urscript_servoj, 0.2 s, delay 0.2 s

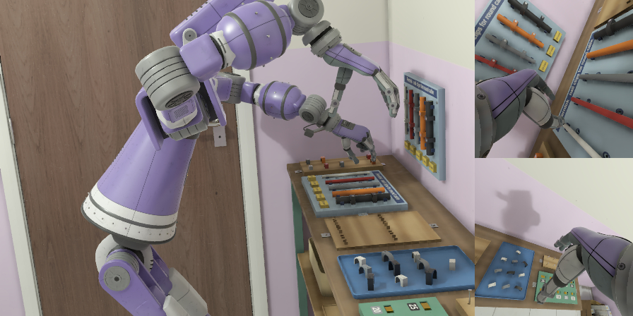R joints 41 112 9 110 96 -76 39, 422 -414 359, 0 0 -100, 96 -29 0, 96, tips 15 -12 123, 21 106 124, 4 106 125, -13 107 122. L joints 90 72 -82 106 47 -31 14, 569 314 62, 35 19 -91, -80 56 -19, 25, tips 16 -19 125, 15 -75 126, 6 -43 74, -10 -41 66. Torso joints 443. Base. Camera 154 -1756 626, 1 97 -25, 100 -3 -8
servoj([0.7108, 1.9501, 0.1567, 1.9214, 1.6815, -1.3323, 0.6890]) # right
rq_move(0) # right
set_thumb([0.015, -0.012, 0.123]) # right
set_index([0.021, 0.106, 0.124]) # right
set_middle([0.004, 0.106, 0.125]) # right
set_ring([-0.013, 0.107, 0.122]) # right
servoj([1.5754, 1.2593, -1.4277, 1.8414, 0.8148, -0.5474, 0.2502]) # left
rq_move(188) # left
set_thumb([0.016, -0.019, 0.125]) # left
set_index([0.015, -0.075, 0.126]) # left
set_middle([0.006, -0.043, 0.074]) # left
set_ring([-0.010, -0.041, 0.066]) # left
set_torso([0.443])
set_base([0.000, 0.000, 0.0000])

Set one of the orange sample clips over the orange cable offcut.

servoj([1.6267, 1.2138, -1.4089, 1.5858, 1.1213, -0.6142, 0.1594]) # left
rq_move(187) # left
set_base([0.000, 0.000, 0.0001])
